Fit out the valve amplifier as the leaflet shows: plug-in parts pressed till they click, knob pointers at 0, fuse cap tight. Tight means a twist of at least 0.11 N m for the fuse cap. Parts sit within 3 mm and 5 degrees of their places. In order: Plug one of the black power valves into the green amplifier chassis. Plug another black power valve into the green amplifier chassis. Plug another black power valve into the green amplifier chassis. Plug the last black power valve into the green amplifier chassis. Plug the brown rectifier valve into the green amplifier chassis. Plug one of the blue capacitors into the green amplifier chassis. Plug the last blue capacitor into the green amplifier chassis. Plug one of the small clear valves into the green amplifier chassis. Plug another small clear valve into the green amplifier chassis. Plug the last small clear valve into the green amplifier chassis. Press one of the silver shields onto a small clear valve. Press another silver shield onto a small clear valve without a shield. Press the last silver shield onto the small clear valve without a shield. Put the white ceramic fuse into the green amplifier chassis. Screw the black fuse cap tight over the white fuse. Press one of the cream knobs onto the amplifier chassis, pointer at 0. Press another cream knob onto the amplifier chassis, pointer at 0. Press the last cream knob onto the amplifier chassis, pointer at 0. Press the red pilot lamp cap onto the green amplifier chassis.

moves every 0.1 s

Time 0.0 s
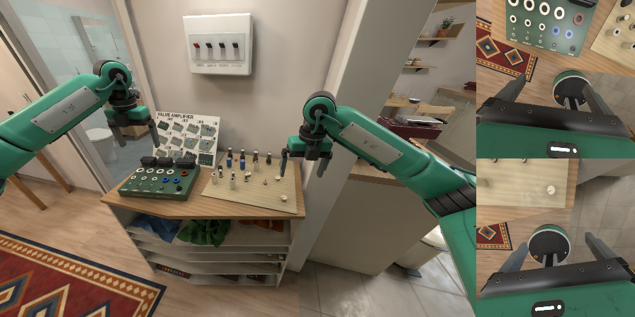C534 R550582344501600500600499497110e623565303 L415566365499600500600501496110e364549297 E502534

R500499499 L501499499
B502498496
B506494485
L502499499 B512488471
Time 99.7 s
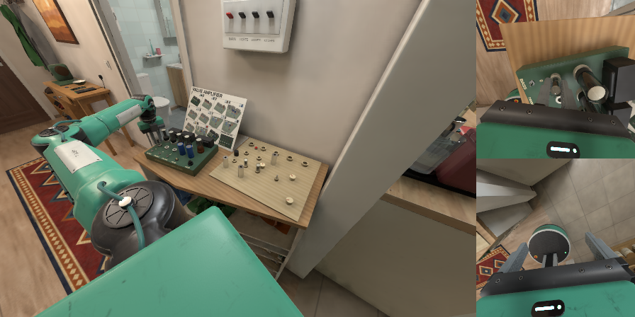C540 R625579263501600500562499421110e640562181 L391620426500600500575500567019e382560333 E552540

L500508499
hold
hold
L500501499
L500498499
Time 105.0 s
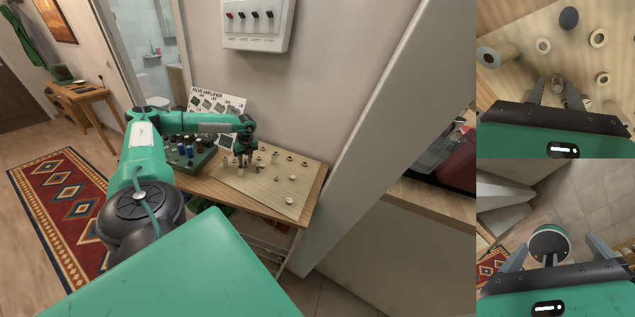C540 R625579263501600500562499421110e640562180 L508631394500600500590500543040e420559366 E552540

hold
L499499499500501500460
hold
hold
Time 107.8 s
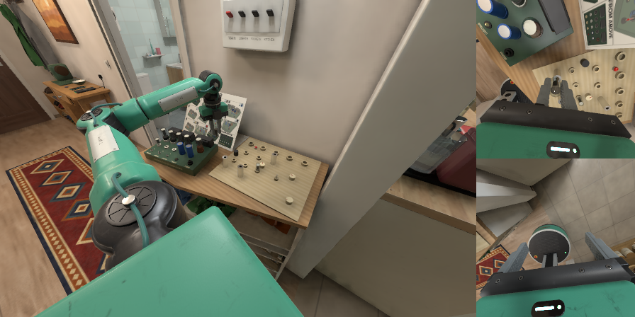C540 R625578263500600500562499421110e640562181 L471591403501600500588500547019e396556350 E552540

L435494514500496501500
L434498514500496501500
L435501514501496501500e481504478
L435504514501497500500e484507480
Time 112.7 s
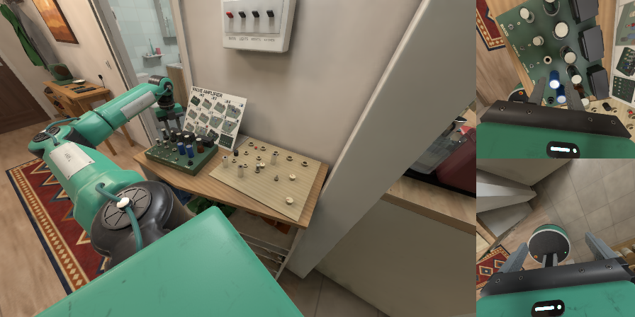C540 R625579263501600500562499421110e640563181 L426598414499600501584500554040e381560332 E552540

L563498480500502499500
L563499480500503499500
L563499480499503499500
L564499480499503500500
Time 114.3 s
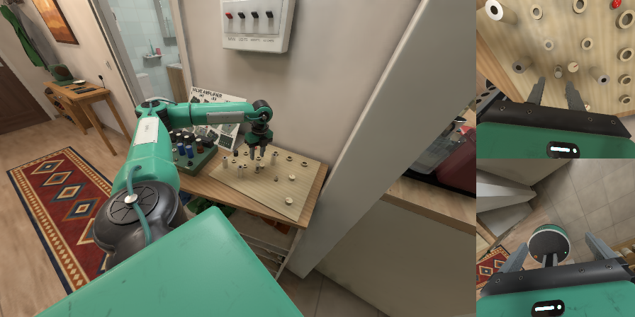C540 R625580263501600500562499421110e640563181 L521615385499600500590501543040e428556369 E552540

L505517497
L500507499
hold
L500499499
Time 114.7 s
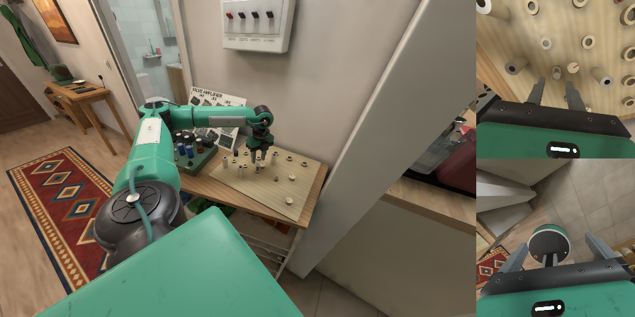C540 R625579263501600500562499421110e640563181 L522618385500600500590500543040e430557370 E552540

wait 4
L499498499
hold
hold
hold
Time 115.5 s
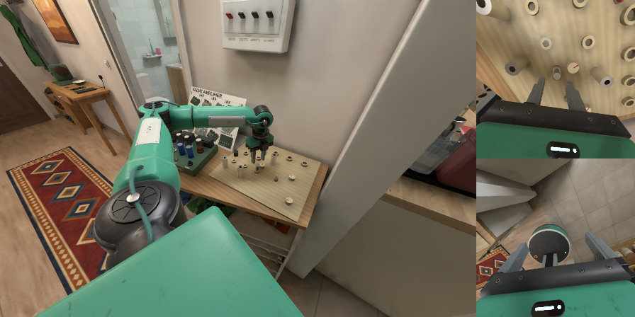C540 R625579263501600500562499421110e640563181 L522618385500600500590500543040e429557370 E552540

L499506498
L499514498
L499523499
L500527499
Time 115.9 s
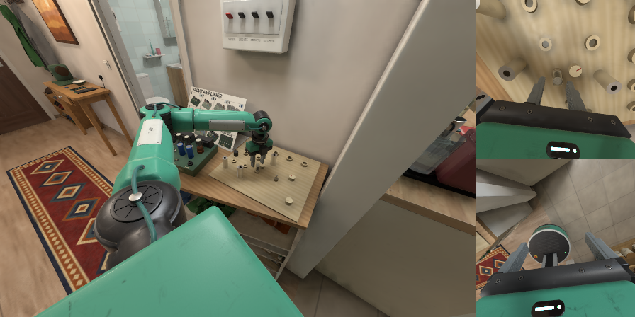C540 R625579263501600500562499421110e640563181 L521625385500600500590500543040e429559370 E552540

L500523499
L500515499
L500507499
L499503499
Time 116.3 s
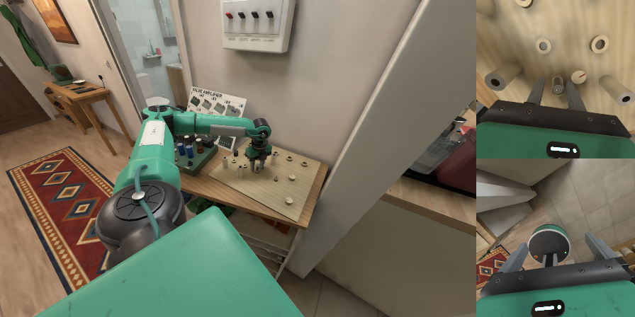C540 R625579263501600500562499421110e640563180 L522631384500600500590500543040e430561370 E552540

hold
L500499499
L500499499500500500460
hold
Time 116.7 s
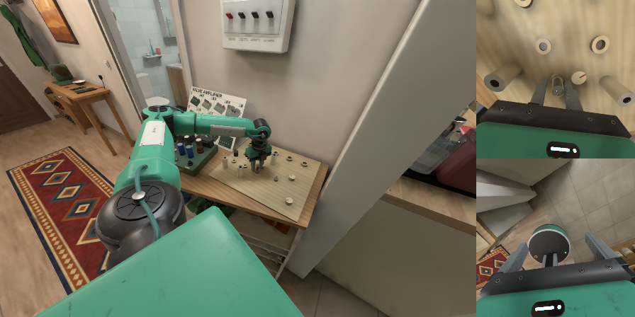C540 R625579263501600500562499421110e640563181 L521632385500600500590500543022e430561370 E552540

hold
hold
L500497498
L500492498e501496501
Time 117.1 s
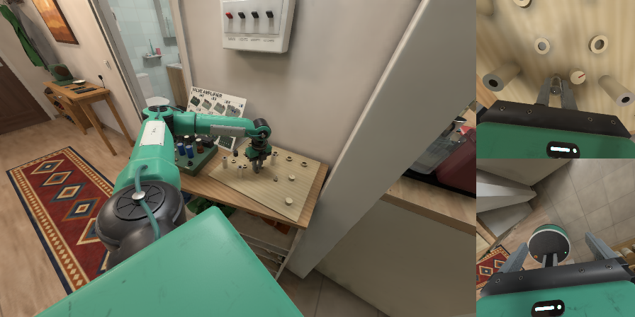C540 R625579263501600500562499421110e640563180 L522631384500600500590500543019e430561370 E552540

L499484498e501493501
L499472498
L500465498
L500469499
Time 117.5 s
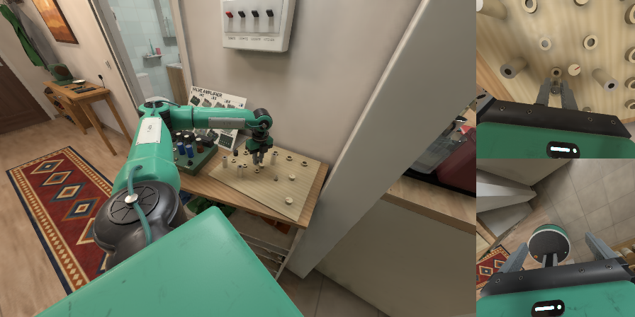C540 R625579263501600500562499421110e640562181 L522619384500600500590500543020e429557370 E552540

L499479499
L499489499
hold
hold
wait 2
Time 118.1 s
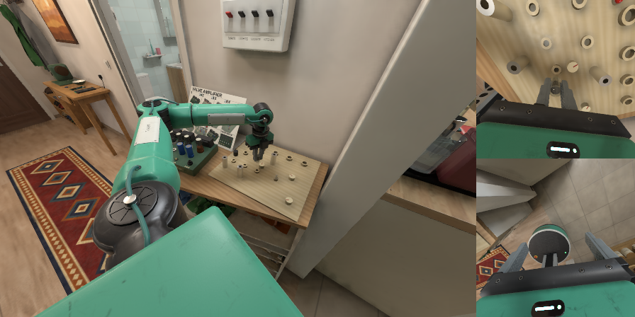C540 R625579263501600500562499421110e640562181 L521616384500600500590500543019e429556370 E552540

L499491499
L495482500
L482470503
L467463507500499500500
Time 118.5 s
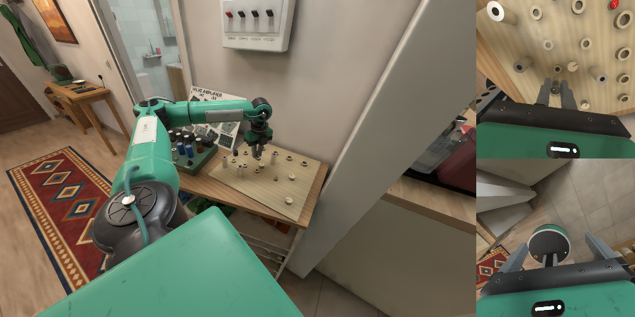C540 R625579263500600500562499421110e640562181 L518609385500600500590500543019e426555369 E552540

L452463511500498500500
L443469514500497500500
L438477515
L436483516500497501500
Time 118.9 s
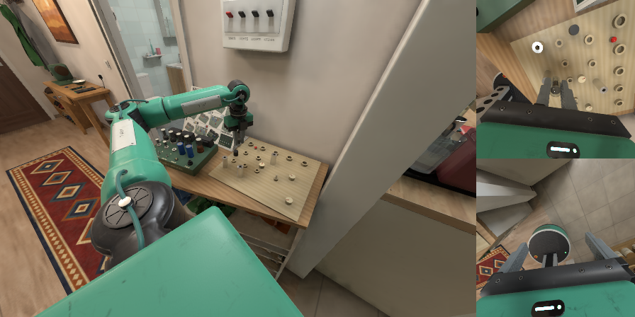C540 R625579263501600500562499421110e640562181 L497596391501600500589499546019e409555360 E552540

L435488516500497501500
L434491516500497501500
L433495517500497501500e469507471
L433497517500496501500e473509472
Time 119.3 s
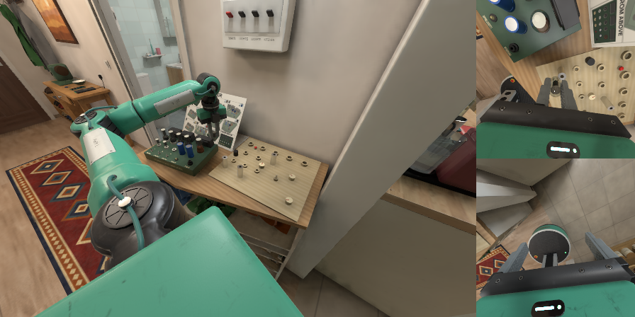C540 R625578263501600500562499421110e640562181 L469593399500600500587500549019e394557347 E552540

L434498517501496500500
L435499516501497500500
L434500516500497501500
L434501516500497501500e486504481
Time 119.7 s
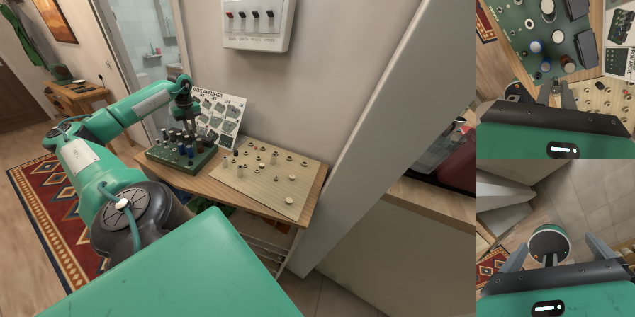C540 R625579263501600500562499421110e640563181 L442593407501600500584500554019e384560336 E552540

L436510516500497501500e488504483
L441520515e490503485
L455530511501499501500e492504487
L471534507
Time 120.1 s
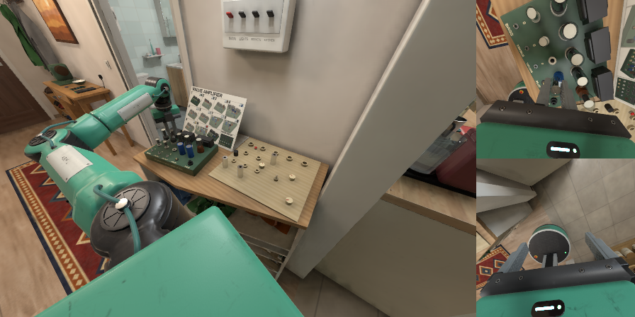C540 R625579263501600500562499421110e640563181 L418601413500600499583500556019e380562330 E552540

L487530503
L496520500
L500509499
hold
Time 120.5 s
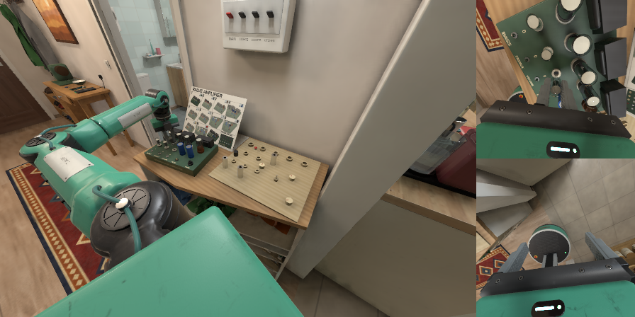C540 R625579263501600500562499421110e640563181 L415611414500600500583500556019e378562328 E552540

hold
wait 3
L501498499
hold
hold
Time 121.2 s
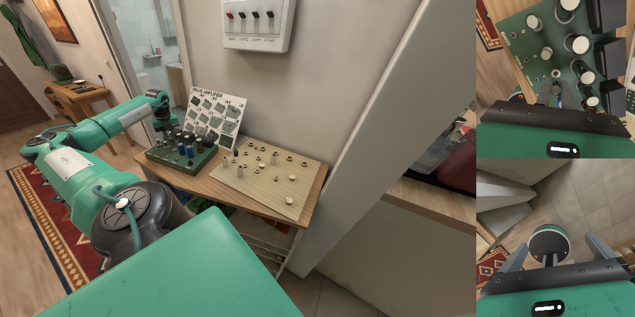C540 R625579263501600500562499421110e640563181 L415611414500600500583500556019e379562328 E552540

hold
L501505498
L501511498
L500513499
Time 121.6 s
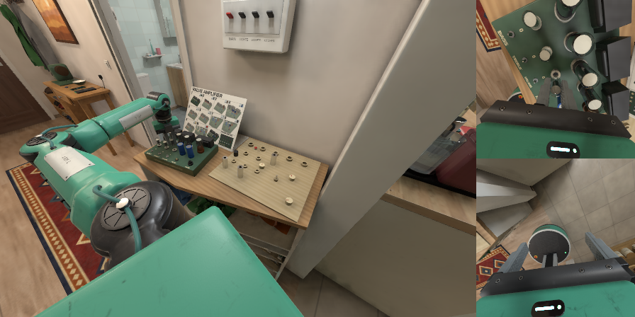C540 R625579263501600500562499421110e640563181 L415614414500600500583500556019e378562328 E552540

L500512499
L500510499e501505501
L500508499e501505501
L500507499e501500502
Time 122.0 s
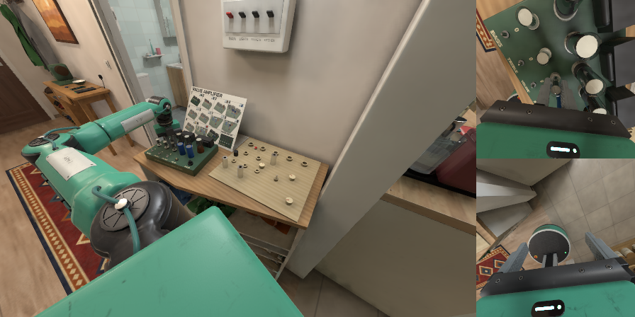C540 R625579263501600500562499421110e640563181 L415619414500600500583500556019e379563328 E552540

L500507498e501499502
L500507499
L500508499
L500507499
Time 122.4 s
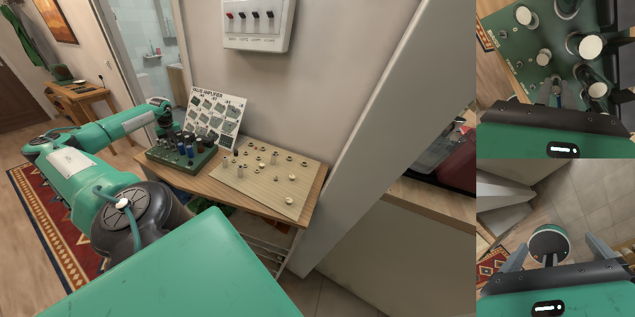C540 R625579263501600500562499421110e640563181 L415620415500600500583500556019e379563329 E552540

hold
hold
L500501499
L500498499
L500497499
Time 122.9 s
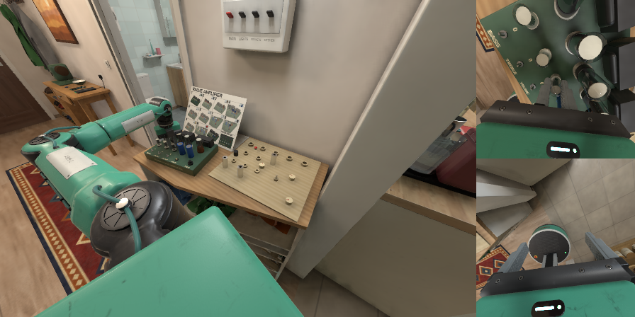C540 R625579263501600500562499421110e640563181 L415620414500600500583501556019e379562328 E552540

hold
hold
L500497499501500499515
L500497499500500499510
L500498499500500500500
